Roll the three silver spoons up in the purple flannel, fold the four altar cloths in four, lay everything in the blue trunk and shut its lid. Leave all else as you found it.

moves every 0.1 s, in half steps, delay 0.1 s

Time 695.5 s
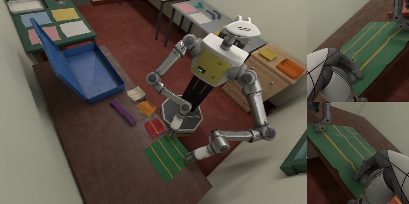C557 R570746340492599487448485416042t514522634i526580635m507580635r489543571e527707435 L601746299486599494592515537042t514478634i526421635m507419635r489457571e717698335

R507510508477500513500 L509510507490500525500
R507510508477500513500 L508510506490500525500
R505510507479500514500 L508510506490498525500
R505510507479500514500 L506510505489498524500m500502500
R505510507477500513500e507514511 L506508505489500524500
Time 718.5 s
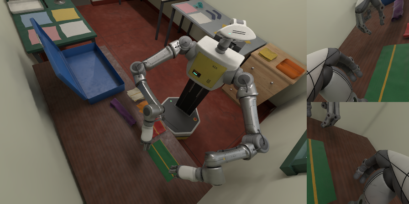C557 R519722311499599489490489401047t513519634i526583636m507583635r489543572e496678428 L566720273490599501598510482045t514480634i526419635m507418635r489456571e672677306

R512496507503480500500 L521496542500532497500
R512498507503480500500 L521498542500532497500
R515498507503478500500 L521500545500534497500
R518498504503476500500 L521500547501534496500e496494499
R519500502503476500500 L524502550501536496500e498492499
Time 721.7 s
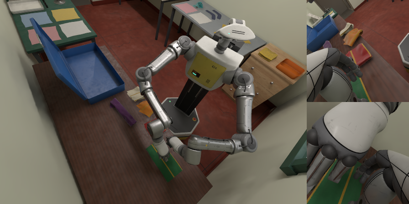C557 R543727295501600499555499416047t513519634i526583636m507583635r489543572e502669397 L561728307499600501554501416045t514480634i526419635m507418635r489456571e655681305

B530485526
B519491517
hold
hold
hold
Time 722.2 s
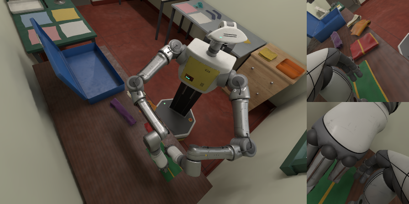C557 R541728284501600500560499420047t513519634i526583636m507583635r489543572e495669387 L559728297499600501560501420045t514480634i526419635m507418635r489456571e655681302

hold
hold
hold
hold
hold
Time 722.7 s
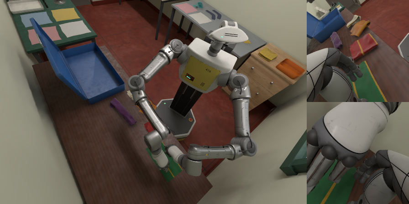C557 R542728284501600500560499420047t513519634i526583636m507583635r489543572e496669386 L559728297499600501560501420045t514480634i526419635m507418635r489456571e654681302

hold
hold
R499520507 L498520506
R499540514 L496538512
R499548517 L497546513
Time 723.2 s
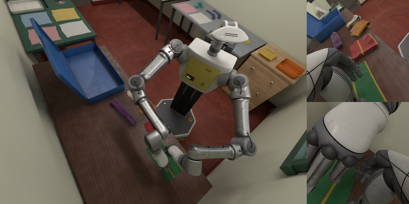C557 R542731285501600500560499420047t513519634i526583636m507583635r489543572e496672387 L560731298500600501560501420045t514480634i526419635m507418635r489456571e654683303

R500540513 L496538512
R501534508 L498534509
R501526506 L501526506
R499522504 L500522503
R500520503 L500518503
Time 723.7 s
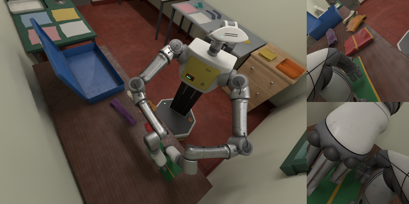C557 R542740287501600500560499420047t513519634i526583636m507583635r489543572e497677389 L559740299499600501560501420045t514480634i526419635m507418635r489456571e654688305

R500514503 L499516502
R500510503 L499510502
L500504503
hold
hold
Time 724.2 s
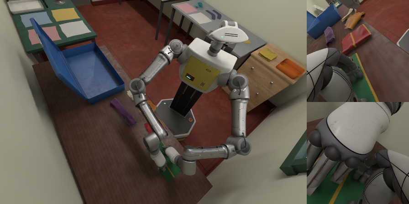C557 R542744287501600500560499420047t513519634i526583636m507583635r489543572e497679389 L559744299499600501560501420045t514480634i526419635m507418635r489456571e653689305

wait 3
R500500503 L500500503
R500502503 L500504503
R500504503 L500506503
R500504503 L499506502
L500508503
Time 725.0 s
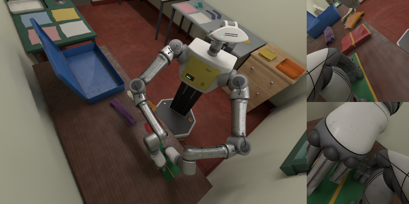C557 R542744287501600499560499420047t513519634i526583636m507582635r489543572e498679388 L559745299499600501560501420045t513480634i526419635m507419635r489456571e653689306

R500506503 L500506503
Lt500499500
Rm500501500
Li499499500
Li499498501
L499504502m500499501
Rm500501501
hold
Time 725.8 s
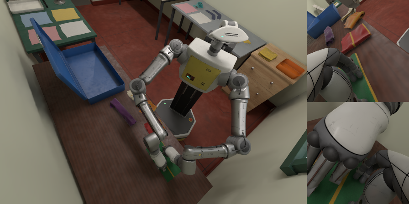C557 R542744287501600499560499420048t513519634i526583636m507582635r489543572e498679388 L559745299499600501560501420045t513480634i525419636m507419635r489456571e653689306

Li500498500
R499506504 Lm500498500
Rt500501501 Lt500499501i501498500
Rt500502500i500498499m500499500 Lt500498500i501501500m500502500
Rt501505500i500495500m500495500 Lt501495500i500505500m500505500
Rt501505500 L502506501t501494500
R500506503i500496500m500495500 L502506501i500505500m500505500
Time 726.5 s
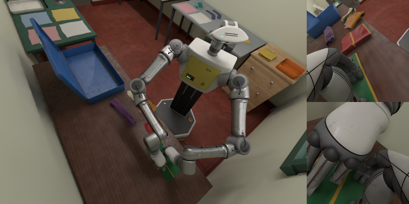C557 R541744287501600499560499420042t514520634i526579635m507579635r489543572e498679388 L559745300499600501560501420040t514478634i525421635m507422635r489456571e653689306

Rt501505500i500495500m500495500 Lt501495500i500505500m500505500
Rt501505500i500495500m500495500 Lt501495500i500505500m500505500
Rt501506500i500495500m500495500 Lt501495500i500505500m500505500
Rt501506500i500495500m500495500 Lt501495500i500505500m500505500
Rt501506500i500495500m500495500 Lt501494500i500505500m500505500
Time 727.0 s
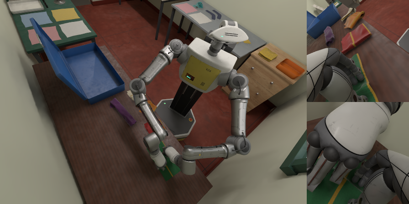C557 R541744287500600500560500420031t514524635i526571635m507571635r489543572e498679388 L559744299499600500560501420029t514474635i526428636m507429635r489456571e653689306

Rt501506500i500495500m500495500 Lt501494500i500505500m500505500
Rt501507500i500495500m500495500 Lt501494500i500506500m500505500
Rt501507499i500495500m500495500 Lt501494500i500506500m500505500
Rt501508499i500495500m500495500 Lt501493500i500506500m500506500
Ri500494500m500495500 Lt501493500i500506500m500506500
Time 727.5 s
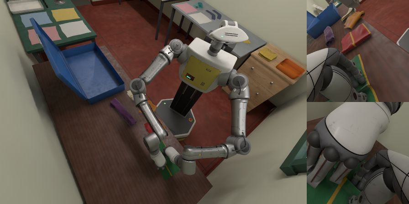C557 R541744287500600500560500420017t515530634i526564636m507563635r489543572e498679388 L559744299499600500560500420015t515469635i526437636m507437636r489456571e653689306

Rt501505500i500494500m500495500 Lt501492500i500506500m500506500
Rt501504500i500494500m500495500 Lt501491499i500506499m500506499
Rt501504500i500494500m500495500 Lt502491499i500507500m500506500
Rt501505500i500494499m500495500 Lt501495499i500506499m500506500
Rt501506500i500494498m500495500 Lt501497499m500504499
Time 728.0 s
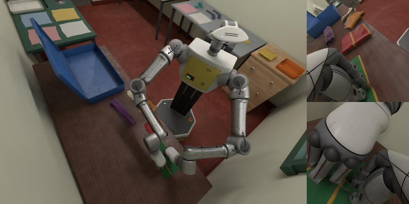C557 R542744287501600499560499420005t516535635i526556636m507557636r489543572e498679388 L559744299499600500560501420002t516463636i526445636m507445636r489456571e653689306

Rt500501500m500494500 Lt501491498i499502499m499503498
Rt501507498i499496499m499497498r500500499 Lt502483495i498505498m499506496r500500498
Rt502515496i497493498m499494497r500500497 Lt503476492i497508497m499509495r500500497
Rt503522493i496491497m499492495 Lt503476492m499510495r500500497
R498506503500502500500t502522493i497490496m499490495r500500497 Lt503476492i497509496r500500497
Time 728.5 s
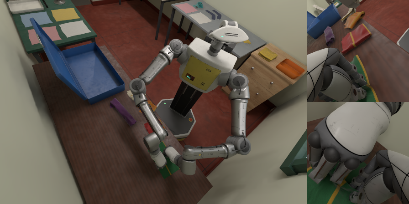C557 R542744287501600499560499420001t516537635i525553635m507555636r489543569e498679388 L559744299499600500560501420000t516462635i526446636m508445636r489456568e653689306

Rt502521493r500500497 Lt503477492r500500497
R498508503500500500500t502521493r500500497 Lt503477492r500500497
Rt502521493r500500497 Lt503477492r500499497
Rt502521493r500501497 Lt503477492r500499497
Rt502521493r500501497 Lt503477492r500499497
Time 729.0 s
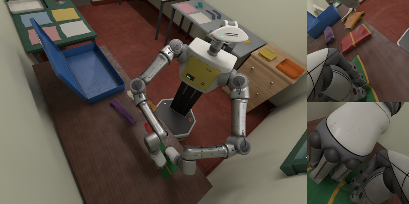C557 R542744287501600499559499420000t516537635i527552635m507555636r489544565e498679388 L559744299499600500560501420000t517461635i526445636m507445636r489455564e653689306

Rt502521493r500501497 Lt503477492r500499497
Rt502521493 Lt503477492
Rt502521493r500501498 Lt503477492r500499498
Rt502521493 Lt503477492
R498506503t502521493r500501499 Lt502478492
Rt502519494i496492497m499491496r500501499 L502504501t502479493i497509497
R498502503t502518494i496493497 L502502501501502498500t502480494m499509496
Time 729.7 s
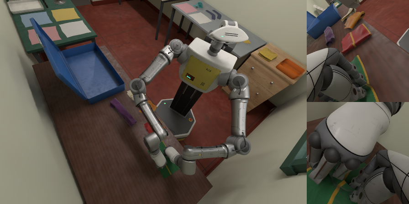C557 R542744287501600499559499420000t516537635i527552635m507555636r489546561e498679388 L559744299499600501560501420000t517461635i526445636m507445636r489454560e653689306

R498500503t502518494 L502498501t502481494i498508497
R498496503t502517495m500492496 L502496501t502481494i498509497
R496492505t502517495 L503494502t502481494
R498490503t502517495 L503490502t502482494
R498486503t502517495 L502488504t502481494
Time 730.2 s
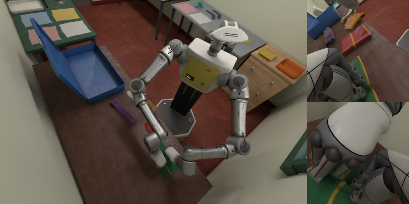C557 R542743287501600499559499419000t516537635i525552635m507555636r489546560e497678389 L559743299500600501559501419000t516461636i525446636m508445636r489454560e653688305

R498484503t502517495 L502486504t502481494
R498484503t502517495 L500486503t502481494
R499484502t502517495 L500484503t502481494
R499482502502500501500t502517495 L502484504t502481494
R500480503t502517495 L502482504t502481494
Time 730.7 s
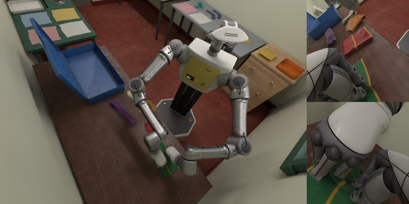C557 R542740287501600499559499419000t516537635i525552635m507555636r489546560e496677389 L559740299500600501559501419000t516461636i525446636m508445636r489454560e653687305

R500478503t502517495 L500480503t502481494
R498476503t502517495 L500476503t502481494
R498476503t502517495 L500476503t502481494
R498474503t502517495 L500476503t502481494
R499474502t502517495 L500474503t502481494
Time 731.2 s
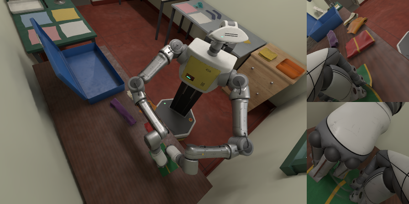C557 R542735287500600500559500419000t516537635i525552635m507555636r489546560e495674388 L559735299500600501559501419000t516461636i525446636m508445636r489454560e654685304

R499472502t502517495 L502474501t502481494
R499472502t502517495 L502474501t502481494
R498472503t502517495 L502474504t502481494
R499470504t502517495 L501470506t502481494
R501466506t502517495 L499468507t502481494
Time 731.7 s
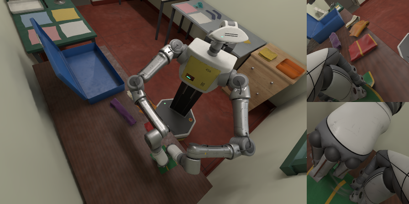C557 R542728287500600500559500419000t516537635i525552635m507555636r489546560e494670388 L559728299500600501559501419000t516461636i525446636m508445636r489454560e654682303

R499462507t502517495 L501464508t502481494
R498462509t502517495 L501462508t502481494
R500462510t502517495e493474499 L503462510t502481494
R501464511t502517495e493480502 L501466511t502481494
R500468513t502517495e494484501 L502470514t502481494
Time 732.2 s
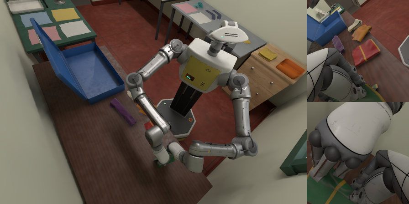C557 R542719288500600500559500419000t516537635i525552635m507555636r489546560e492665389 L559719301500600501559501419000t516461636i525446636m508445636r489454560e655678301

R499474514t502517495 L502476514t502481494
R499480517t502517495 L502482517t502481494
R500486520t502517495 L502488520t502481494
R499492527t502517495 L499492527t502481494
R497492533t502517495 L498494534t502481494
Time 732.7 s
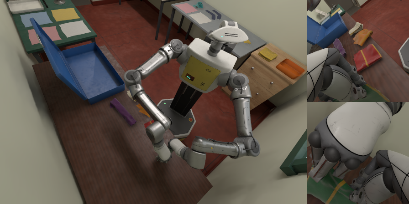C557 R542715292500600500559500419000t516537635i525552635m507555636r489546560e488663392 L559714305500600501559501419000t516461636i525446636m508445636r489454560e655676301

R496494540t502517495 L498494542t502481494
R497494546t502517495 L498494544t502481494
R497494549t502517495 L498494547t502481494e500500500
R494494549t502517495 L498494547t502481494
R496496548500500500500t502517495 L498496547t502481494
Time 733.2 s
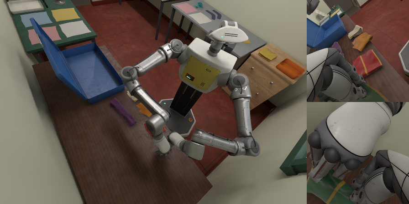C557 R542713302500600500559500419000t516537635i525551635m507555636r489546560e482663400 L559713315500600501559501419000t516461636i525446636m508445636r489454560e656677301

R497496543t502517495 L498498544t502481494
R499498537t502517495 L500498538t502481494
R500498533t502517495 L501498534t502481494
R499500530t502517495 L501500528t502481494
R499500527t502517495 L500500526t502481494
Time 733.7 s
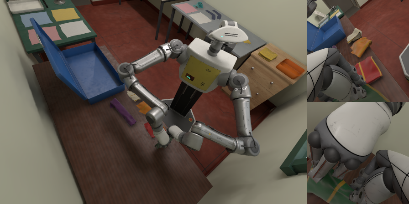C557 R541713312500600499559499419000t516537635i525552635m507555636r489546560e477664406 L558713325500600501559501419000t516461636i525446636m508445636r489454560e656678301

R497502526t502517495 L500502526t502481494
R499504524t502517495 L503504525t502481494
R500504523t502517495 L503506522t502481494
R501506521t502517495 L502506520t502481494
R501506518t502517495 L502506520t502481494
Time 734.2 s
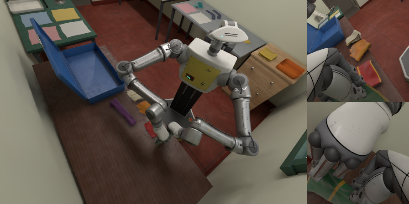C557 R541714318500600500559499419000t516537635i525552635m507555636r489546560e475665410 L558714330500600501559501419000t516461636i525446636m508445636r489454560e656680302

R500506516t502517495 L502506517t502481494
R500504510t502517495 L501504511t502481494
Rt502517495 Lt502481494
Rt502517495 Lt502481494
R500498503t502517495 Lt502481494
